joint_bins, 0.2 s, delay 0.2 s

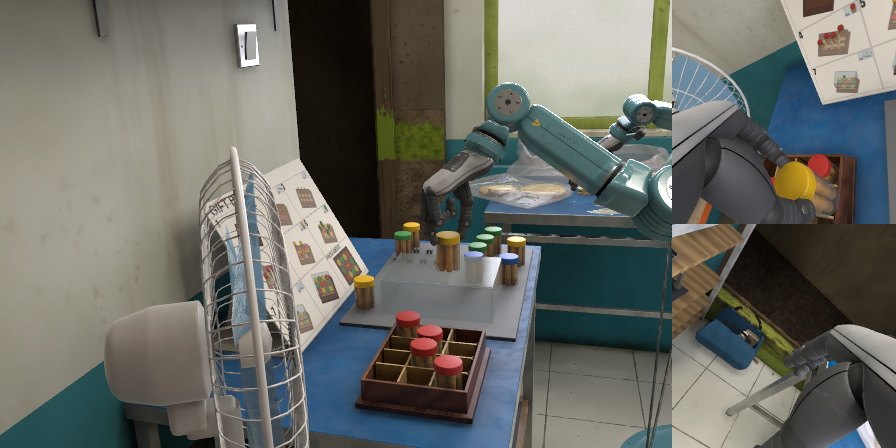R joints -26 42 16 144 32 -76 26, 316 -332 869, -6 0 -100, 100 0 -6, 96, tips 15 -12 123, 21 106 124, 4 106 125. L joints 30 47 5 101 22 -98 41, 496 527 979, 0 0 -100, -69 -73 0, 21, tips 15 -21 124, 15 -69 126, 6 -45 62. Torso joints 308. Base. Camera 222 1514 1300, 41 -87 -28, -91 -41 -6

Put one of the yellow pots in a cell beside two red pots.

128 128 128 128 128 128 128 255 128 128 128 128 128 128 128 128 128 116 135 147 107 137 147 112 16 128 128 128 128 128 128 128 128 128 128 128 128 128
